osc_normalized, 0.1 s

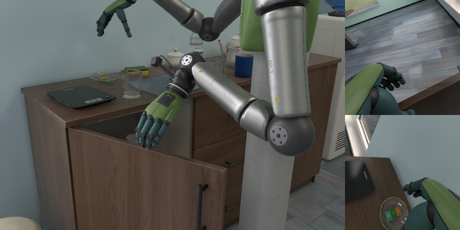R 593 -260 1011, 0 0 -100, 100 0 0, 96, tips 15 -12 123, 21 106 124, 4 106 125, -13 107 122, -28 104 102. L 335 201 811, 27 -9 -96, -34 -94 -1, 53, tips 15 -13 124, 21 -81 125, 4 -82 125, -12 -82 122, -27 -84 110. Camera 93 1074 1218, 19 -92 -35, -98 -20 1

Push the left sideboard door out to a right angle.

[0.000, 0.000, 0.000, 0.000, 0.000, 0.000, -1.00, 0.000, 0.000, 0.000, 0.000, 0.000, 0.000, 0.000, 0.000, 0.000, 0.000, 0.000, 0.000, 0.000, 0.000, 0.000, 0.002, 0.002, -0.067, 0.016, 0.029, 0.004, 0.32, 0.000, -0.008, 0.000, 0.000, 0.014, 0.000, 0.000, 0.016, 0.000, 0.000, 0.013, 0.000, -0.003, 0.012, -0.002]
